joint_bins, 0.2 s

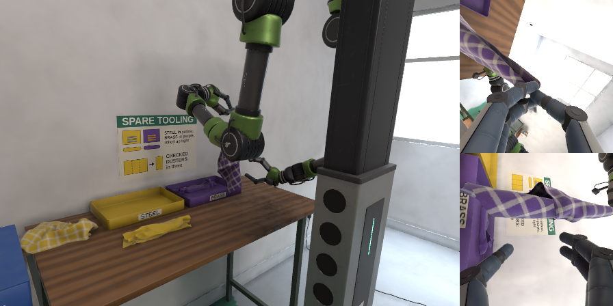R joints 7 -27 87 95 -27 -120, 428 -132 1014, 84 49 25, -30 3 95, 69, tips 0 -44 146, 12 43 147, -12 43 147. L joints -3 2 115 -86 75 -46, 462 -27 1286, -7 -88 -46, 31 -46 83, 0, tips 0 0 142, 12 -6 147, -12 -1 145. Torso joints 839. Base. Camera -430 777 1344, 73 -66 -21, -66 -75 4

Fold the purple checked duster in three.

128 128 128 128 128 128 142 128 128 128 128 128 128 128 128 128 128 128 128 128 128 128 0 128 128 128 128 128 128 128 128 128 128 128 128 128
